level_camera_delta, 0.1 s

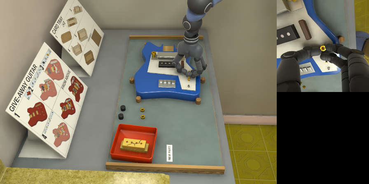R 188 851 1052, 1 100 0, 90 -1 -43, 3, tips 0 -16 159, 15 15 161, -15 3 156. Base. Camera 911, -3 67 74, 100 5 0

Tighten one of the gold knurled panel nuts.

R500501500500498500497t500506497i500493496m500500500 B500500500
